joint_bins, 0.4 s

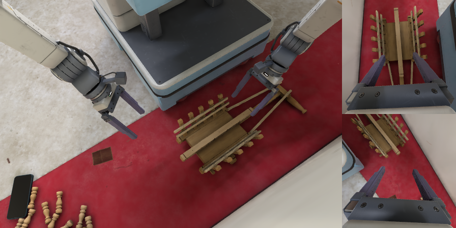R joints 78 67 128 96 30 -51, 446 -392 289, 45 27 -85, 75 -63 20, 80. L joints -21 85 113 133 44 -24, 543 -48 194, 3 -56 -83, -100 -6 0, 80. Torso joints 287. Camera 758 -392 875, -42 15 -89, 52 85 -10

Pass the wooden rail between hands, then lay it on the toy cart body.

done
